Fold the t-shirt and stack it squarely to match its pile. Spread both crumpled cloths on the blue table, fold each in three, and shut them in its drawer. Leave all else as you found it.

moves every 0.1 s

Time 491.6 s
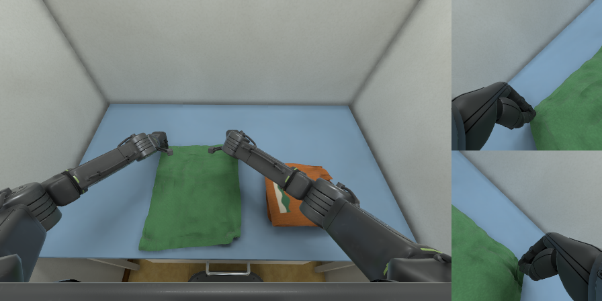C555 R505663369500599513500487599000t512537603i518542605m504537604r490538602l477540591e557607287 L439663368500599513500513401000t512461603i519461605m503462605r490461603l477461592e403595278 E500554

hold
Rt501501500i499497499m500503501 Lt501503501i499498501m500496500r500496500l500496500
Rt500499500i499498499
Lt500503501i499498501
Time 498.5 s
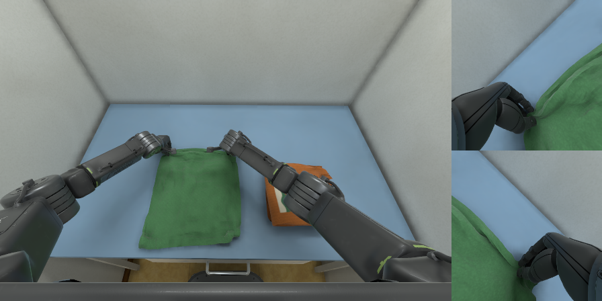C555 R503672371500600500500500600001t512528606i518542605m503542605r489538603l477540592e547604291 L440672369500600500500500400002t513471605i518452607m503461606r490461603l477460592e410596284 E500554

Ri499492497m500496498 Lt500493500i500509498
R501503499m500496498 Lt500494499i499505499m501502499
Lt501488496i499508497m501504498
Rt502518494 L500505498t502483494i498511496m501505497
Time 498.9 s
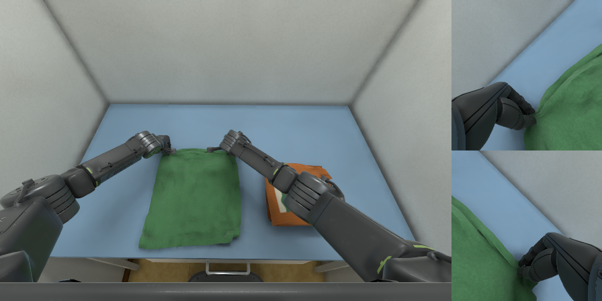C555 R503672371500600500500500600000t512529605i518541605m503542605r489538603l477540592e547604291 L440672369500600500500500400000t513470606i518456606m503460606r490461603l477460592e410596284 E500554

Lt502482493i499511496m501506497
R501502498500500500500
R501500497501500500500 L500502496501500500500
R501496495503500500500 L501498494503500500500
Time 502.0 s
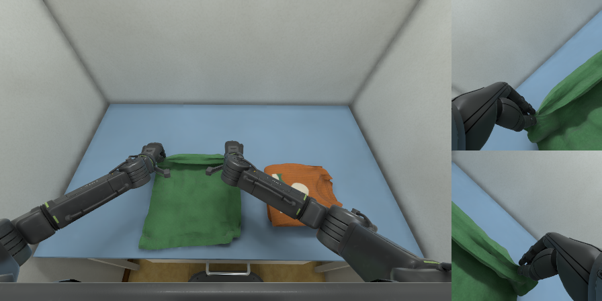C555 R504657354500595533500467595000t512532605i517544606m503541605r489538603l477540592e566615274 L440658352500595532500532405000t513470605i519458606m504460607r490461603l477460592e394599261 E500554

R502504471513500500500 L502503471513500500500
R502507471513500500500 L502506470513500500500
R502509470513500500500 L502509470513500500500
R502511471513500500500 L502511471513500500500
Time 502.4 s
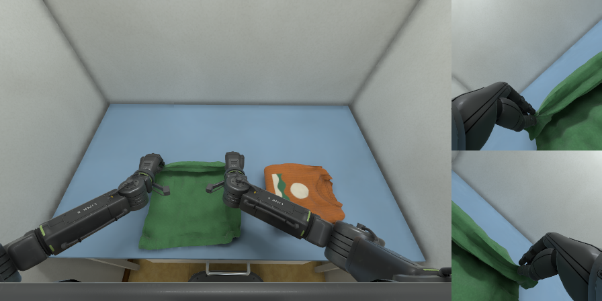C555 R504659346500589545500455589000t512532605i517544606m503541605r489538603l477540592e569619266 L440659344500589546500546411000t513470605i519458606m504459607r490461603l477460592e393602250 E500554

R502512472513500500500 L502513472512500500500
R501514474511500500500 L502514474511500500500
R501514478509500500500 L501514478510500500500
R501513482508500500500 L501512482508500500500
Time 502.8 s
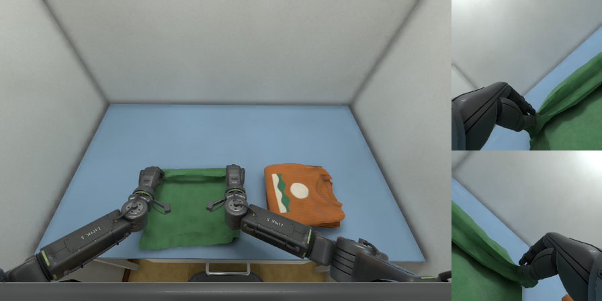C555 R504663338500583556500444583000t512532605i517544606m503541605r489538603l477540592e570622259 L441663336500583556500556417000t513470605i519458606m504459607r490461603l477460592e396607241 E500554

R501510486506500500500 L501510486506500500500
R501508490505500500500 L501508490505500501500
R501504494 L501504494
hold
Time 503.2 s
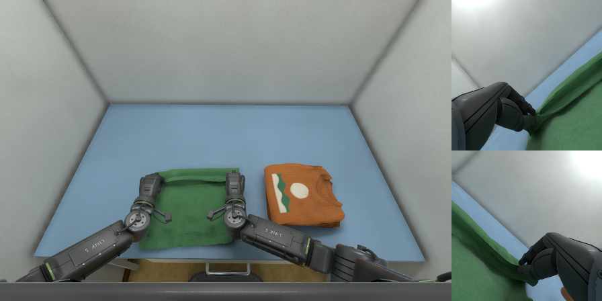C555 R505666335500579562500438579000t512532605i517544606m503541605r489538603l477540592e569623257 L441666333500579561500561421000t513470605i519458606m504459607r490461603l477460592e398609238 E500554

L501500498
hold
hold
R500500499498500500500t502516494 L501500499498500500500t501482494i498509496e497497504
R500501498496500500500t501509496i500496498m501502499r499506500l498505501 L501500499496500500500t501489496i498503499m500500498r499495501l498494501
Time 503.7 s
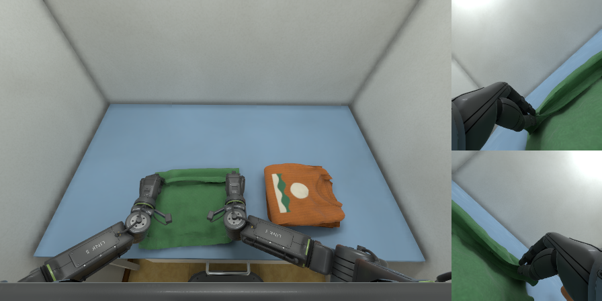C555 R505666334500579561500439579000t512532605i517544606m503541605r489538603l477540592e569623257 L441666332500579561500561421000t513470605i519458606m504459607r490461603l477460592e398609238 E500554

R500501498494500500500t500496499i501510501m500512501r499515501l498515501 L500500499494500500500t500503499i500489502m499488499r499486501l498484501
R501501497492500500500t500486499i500516500m501517500r499523501l499520500 L500501498492500500500t500512499i500482500m500484498r500481500l499480500
R501501497491500501500t500484500i500516500r500516500e504498504 L500501498491500500500t500514500i499482500m500482499r500483499
R501501497490500501500i500511499m500511499r501507499l501508499 L501500497490500500500t500512500i499486499r501489499l501492499
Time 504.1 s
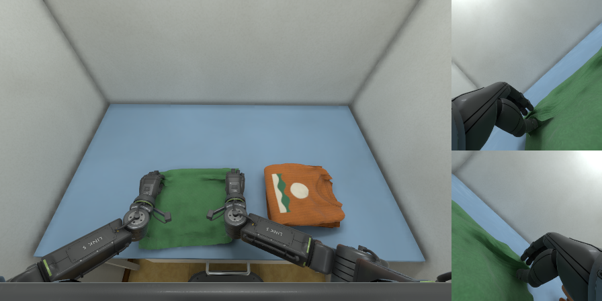C555 R505667334500583555500445583022t513522604i518557606m503556605r488558604l476558592e570622257 L441667332500583555500555417021t513478605i518444607m503445605r489444603l475442593e396607239 E500554

R500501497491500501500t500495500m500505500r501504499l501506499 L502500498491500500500t500505500i499494499r500494499l501494499
R500500498493499500500r501503499 L501500498493500500500
R500500498495499500500 L501500498495500500500
Lr500499500
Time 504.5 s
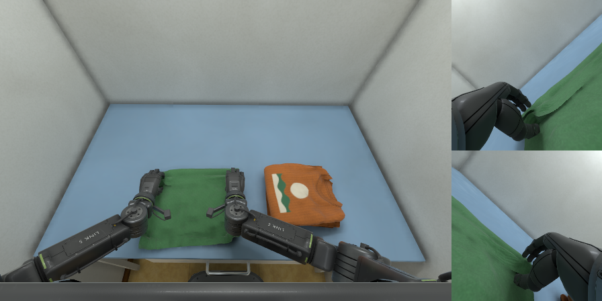C555 R504668333500588548500452588032t513517604i518562605m503561605r490562602l477564591e571622258 L441667331500588548500548412033t513483604i517439606m503438605r489438602l476437592e394605241 E500554

R501500499499500500500
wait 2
R500499499
R500498499t500495500i500504500m500505500r500505500l500504500 Lt500504500i500495500m500495500r500495500l500495500
R500497499499500500500 L501497500499500500500
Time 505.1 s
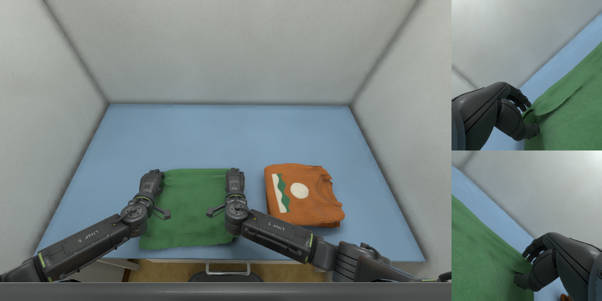C555 R504668333500588547500453588032t513517604i518562605m503561605r490562602l477564591e571622258 L441668331500589547500547411033t513483605i517438606m503438605r489438602l476436592e394605241 E500554

R500495500497499500500t500496500 L501495500497501500500m500496500
R500493500496499500500 L501493500496501500500
R500491501494499500500 L502491501494502500500
R500490501493498500500 L502489502493502500500
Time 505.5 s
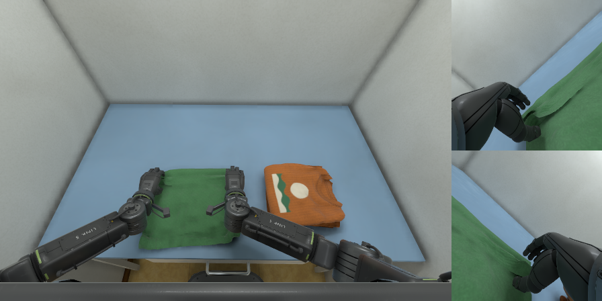C555 R504666333499590543499457590041t512513604i518566605m503566605r490567602l477568591e571621259 L441666331501590543499543410041t513487605i517434606m503434605r489433602l476431592e393604243 E500554

R499488501491498500500 L503488502491503500500
R498488502490497500500 L504488502490503500500
R497489503488497499500 L505490503488504501500
R496492504486496499500 L506492504486504501500
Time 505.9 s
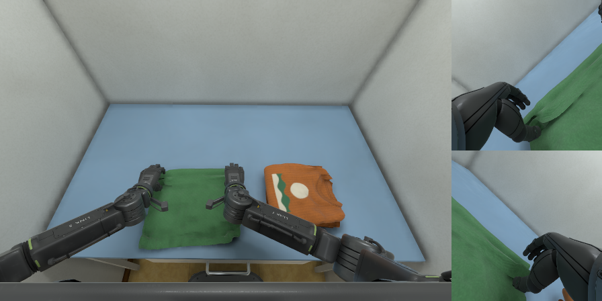C555 R503663333499594533496467594041t512513604i518566605m503566605r490567602l477568591e572620262 L442663332502594533496533406041t512487605i517434606m503434605r489433602l476431592e390600247 E500554

R494494505484496498500 L507494506484504502500
R493495507482495498500 L508495507482505502500
R491496508482495498500 L510495509482505502500
R491496509481495498500 L511496509481506502500
